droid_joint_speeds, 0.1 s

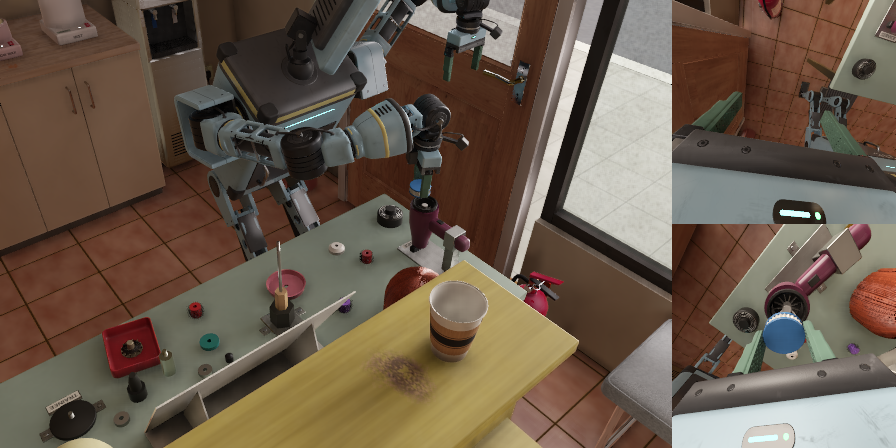R joints 130 -6 -80 64 96 -102 -168, 519 84 1011, -1 0 -100, 86 -51 -1, 53. L joints 48 129 6 111 134 -97 20, 327 425 1156, 0 0 -100, 0 -100 0, 110. Torso joints 362. Base. Camera 1335 -890 1900, -59 50 -63, 64 77 2

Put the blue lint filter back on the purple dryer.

[-0.07, -0.13, -0.06, -0.22, -0.09, 0.03, 0.06, 0.55, 0.01, -0.01, -0.01, 0.00, 0.00, 0.00, 0.00, 0.00, 0.000, 0.000, 0.000, 0.00]
